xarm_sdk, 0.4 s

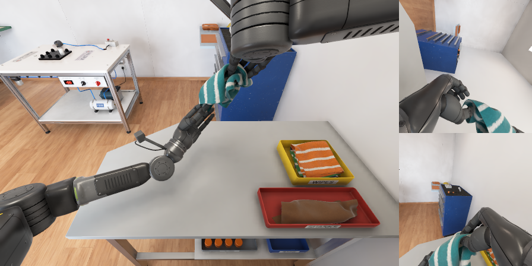R 520 -81 402, 50 22 -84, 74 -62 28, 1, tips 10 35 125, 17 49 125, 4 53 127, -13 48 122, -28 49 110. L 547 -16 270, 22 -69 69, -94 3 33, 24, tips 15 -27 124, 21 -66 125, 4 -67 125, -12 -66 122, -27 -69 109. Base. Head 0 40. Camera 103 0 573, 73 0 -68, 0 -100 0
right.set_servo_cartesian([520.4, -80.8, 401.5, 161.8, -27.8, 58.9])
right.set_gripper_position(5)
right.move_thumb(10.4, 35.3, 125.0)
right.move_index(17.3, 48.7, 124.7)
right.move_middle(4.1, 53.0, 126.6)
right.move_ring(-12.9, 47.9, 121.8)
right.move_little(-27.9, 48.9, 109.5)
left.set_servo_cartesian([546.7, -16.5, 270.5, 25.6, -40.1, 71.2])
left.set_gripper_position(212)
left.move_thumb(15.0, -27.5, 124.4)
left.move_index(21.1, -66.2, 125.0)
left.move_middle(4.3, -66.6, 125.0)
left.move_ring(-12.2, -66.5, 121.9)
left.move_little(-27.5, -68.8, 109.4)
base.move(0.0, 0.0, 0.0)
head.move(0.1, 39.9)

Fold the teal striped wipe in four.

right.set_servo_cartesian([520.4, -81.0, 401.6, 161.7, -27.8, 58.9])
right.set_gripper_position(0)
right.move_thumb(17.7, 62.4, 114.5)
right.move_index(19.0, 35.8, 120.2)
right.move_middle(4.0, 44.4, 122.9)
right.move_ring(-12.5, 48.0, 121.9)
right.move_little(-27.8, 49.7, 109.5)
left.set_servo_cartesian([546.7, -16.6, 270.5, 25.6, -40.1, 71.2])
left.set_gripper_position(78)
left.move_thumb(15.1, -35.9, 124.4)
left.move_index(21.1, -59.7, 125.0)
left.move_middle(4.3, -58.2, 125.1)
left.move_ring(-12.2, -55.6, 122.0)
left.move_little(-27.6, -59.1, 109.4)
base.move(-0.1, 0.0, 0.0)
